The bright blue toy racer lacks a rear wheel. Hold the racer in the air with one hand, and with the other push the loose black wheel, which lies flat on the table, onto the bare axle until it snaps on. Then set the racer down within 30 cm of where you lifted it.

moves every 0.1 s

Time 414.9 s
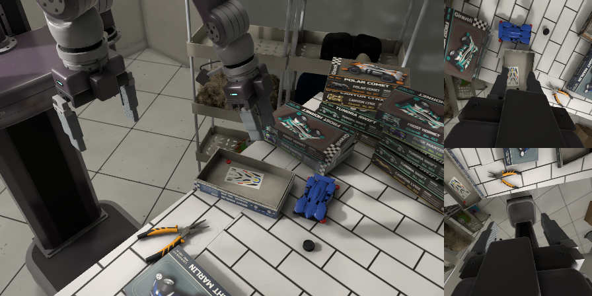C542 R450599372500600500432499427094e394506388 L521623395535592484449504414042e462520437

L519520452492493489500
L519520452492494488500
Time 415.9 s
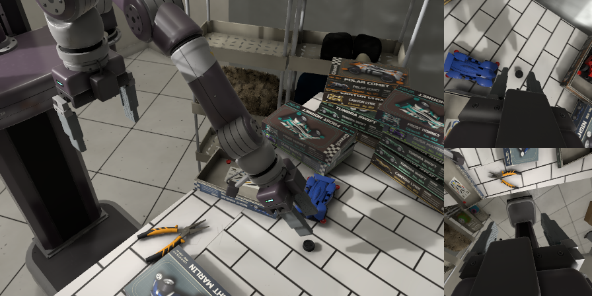C542 R450599372500600500432499427094e393506388 L541650360559577477464500407042e468566416

R498499501
L501500501
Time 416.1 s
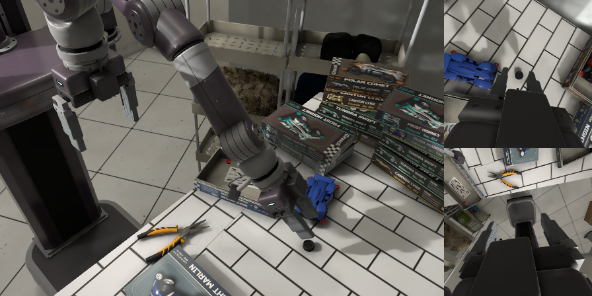C542 R450599372500600500432499427094e393506388 L542652359559577477463500407042e469568415

hold
hold
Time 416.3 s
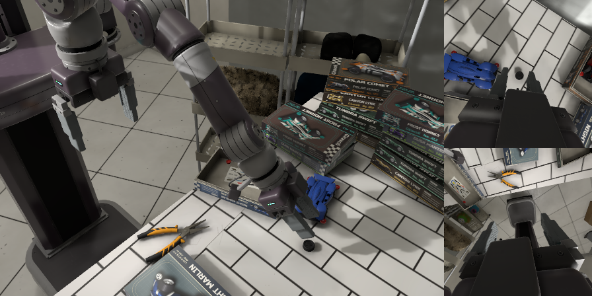C542 R449599372500600500432500427094e393506388 L542652360560577477463500407042e469568416

hold
L499498500
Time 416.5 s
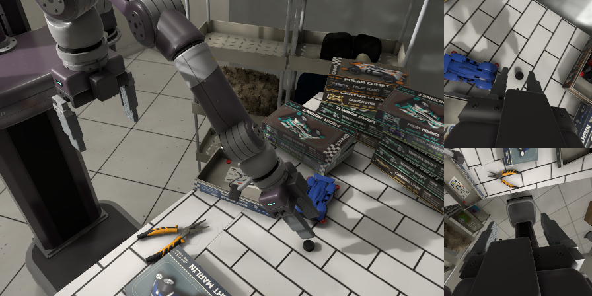C542 R450599372500600500432499427094e393506388 L542652360560577477463500407042e469568416

L498497500
hold
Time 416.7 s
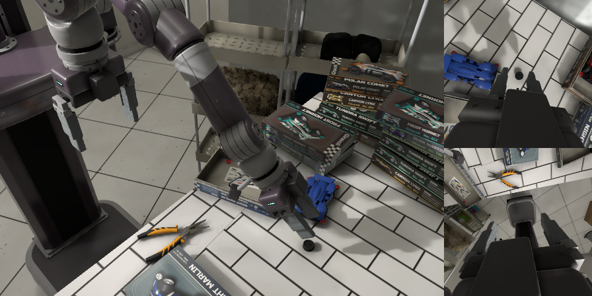C542 R450599372500600500432499427094e393506388 L542652359560577477463500407042e469568416

hold
L499500501
L502504498
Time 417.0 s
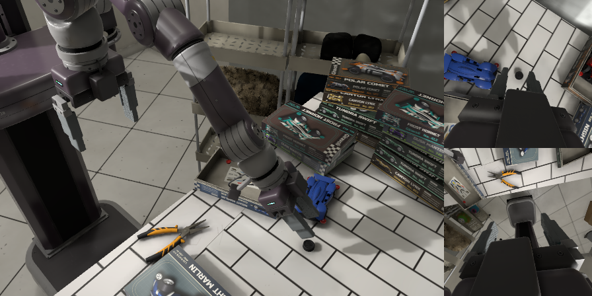C542 R449599372500600500432499427094e393506388 L542652359560577477463500407042e469568416

L504509494500501499500
L506513492
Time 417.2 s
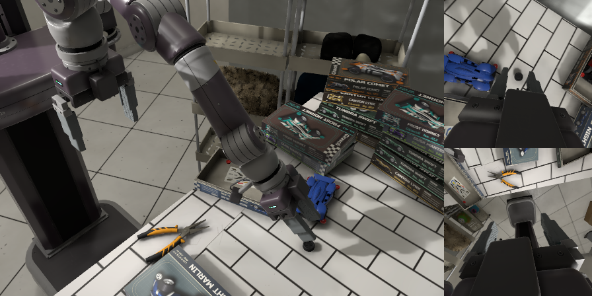C542 R449599372500600500432499427094e393506388 L543654358560577477463500407042e470571415

L505515493
L503515496499501500500
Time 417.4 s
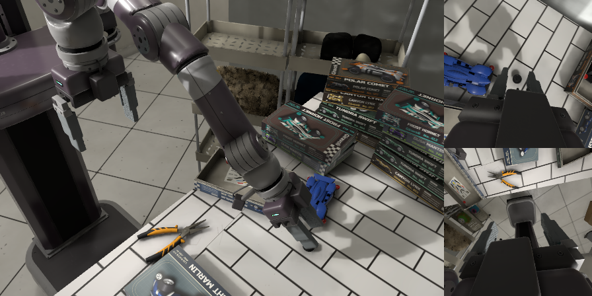C542 R450599372500600500432500427094e393506388 L544657357560577477463501407042e471575414

L500512499
L499506500
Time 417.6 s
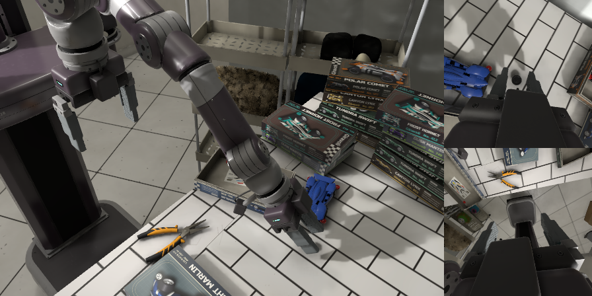C542 R450599372500600500432499427094e393506388 L545660356559577475462500408042e471578414

hold
hold
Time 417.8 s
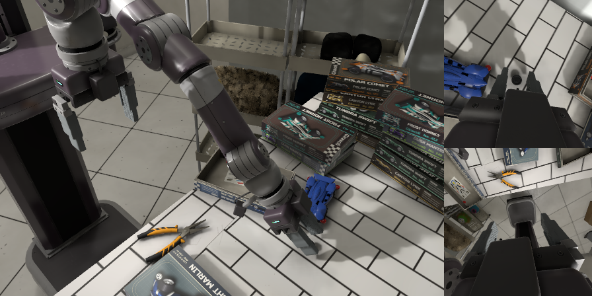C542 R449599372500600500432499427094e393506388 L545661356559577475462500408042e471579414

hold
L499500500
L499502500
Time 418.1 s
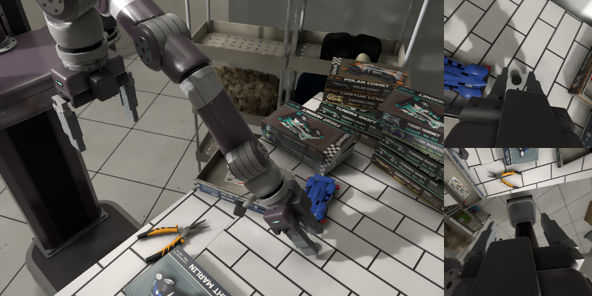C542 R449599372500600500432500427094e393506388 L545661356559576475462500408042e471579414

L499503500
L499503501
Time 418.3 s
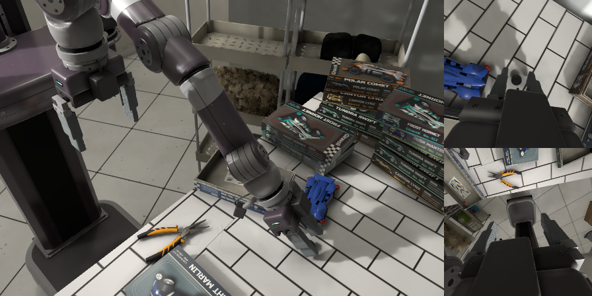C542 R450599372500600500432499427094e393506388 L545662356559577475462500408042e471580414

hold
hold
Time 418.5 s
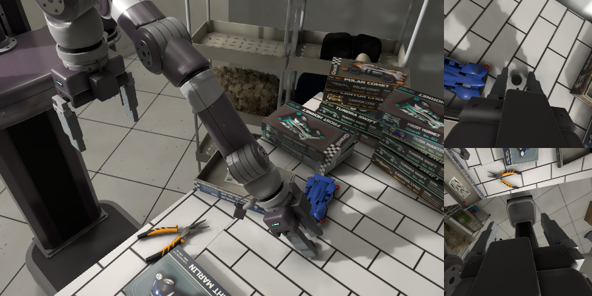C542 R450599372500600500432499427094e393506388 L545663356559577475462500408042e471581414

L499499500
hold
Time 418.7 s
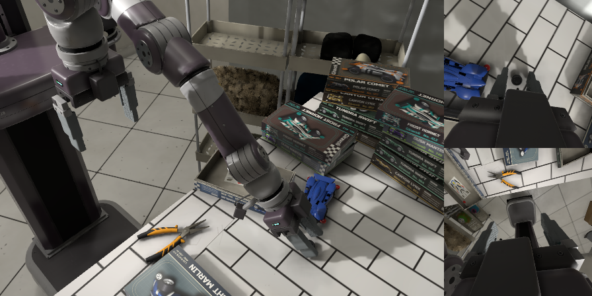C542 R449599372500600500432499427094e393506388 L545663356559576475462500408042e471581414

hold
L498499501500500500460
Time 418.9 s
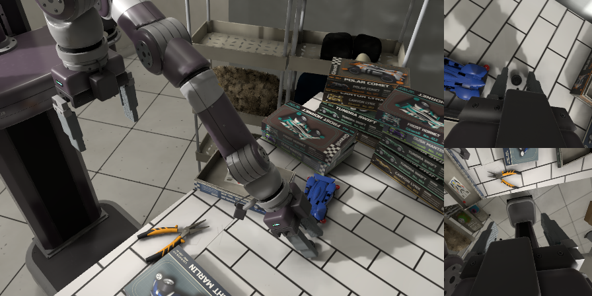C542 R449599372500600500432499427094e393506388 L545663356560576475462500408042e471581414

L498499501500500500460
L499498501500500500477
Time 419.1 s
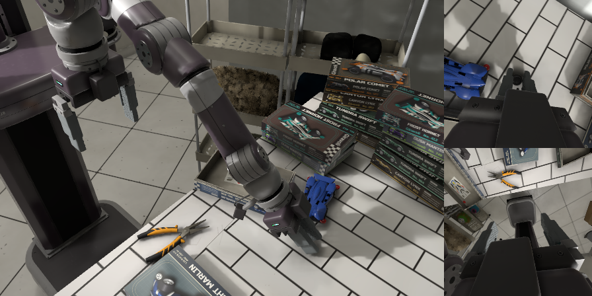C542 R449599372500600500432499427094e393506388 L545663356559577475462500408023e471581414

hold
hold
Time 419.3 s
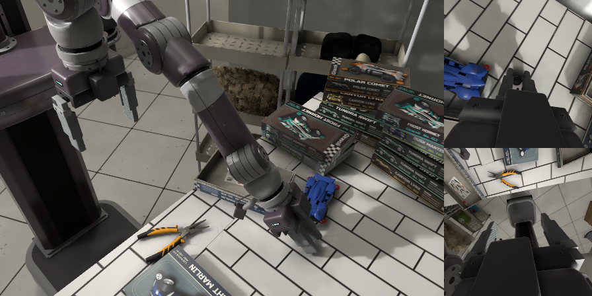C542 R449599372500600500432499427094e393506388 L545663356559577475462500408023e471581414

hold
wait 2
L497492501
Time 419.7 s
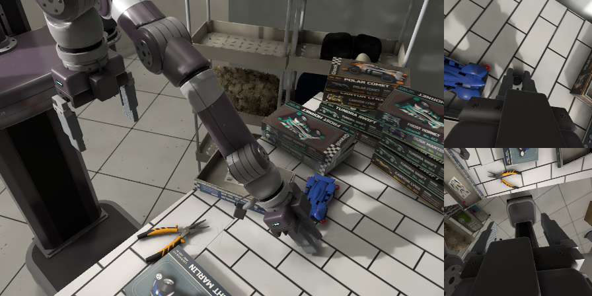C542 R450599372500600500432499427094e393506388 L545663356559577475462500408023e471581414

L494485501
L487481499500503500500
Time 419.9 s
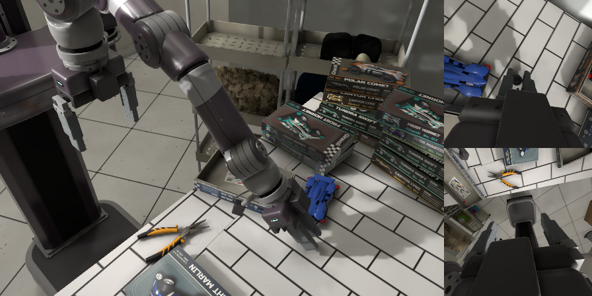C542 R450599372500600500432499427094e393506388 L543659356559576475461500408023e471578414

L481482495501507500500
L475488487500512500500
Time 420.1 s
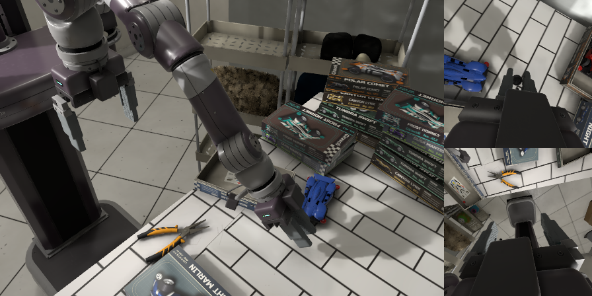C542 R449599372500600500432499427094e393506388 L539655354558576471455500410023e469573414

L471495480500516500500
L468499478500518500500
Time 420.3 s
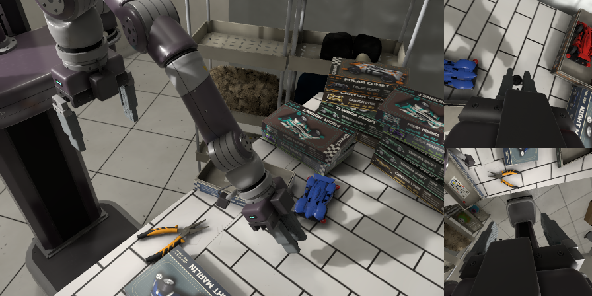C542 R449599372500600500432499427094e393506388 L534655351555576466447500415023e467570414

L469500479500518500500
L473503482500516500500
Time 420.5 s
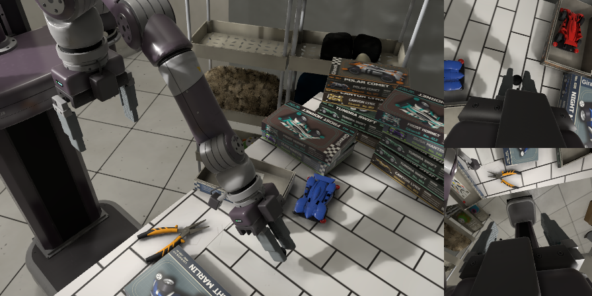C542 R449599372500600500432499427094e393506388 L528655346550576459437501423023e465569413

L480507486499512500500
L488513493499507501500
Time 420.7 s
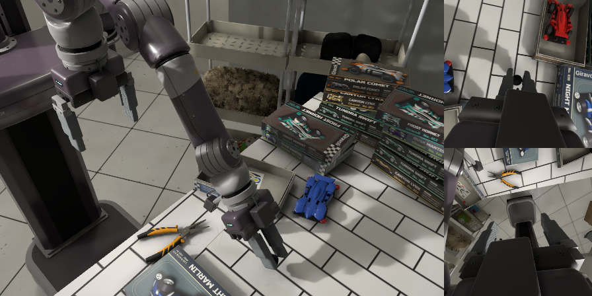C542 R449599372500600500432500427094e393506388 L523657343546576455430501429023e464569412

L494517498
L498513501500500500500
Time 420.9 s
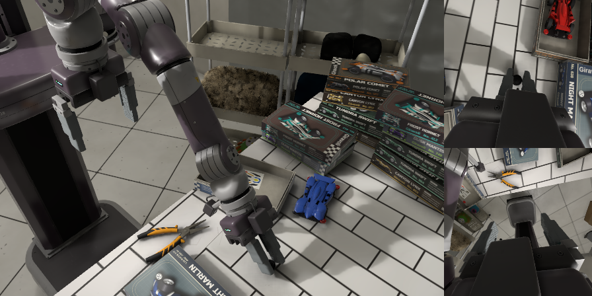C542 R450599372500600500432500427094e393506388 L522662342544577454428500431023e464572412

L499506501
L499501501
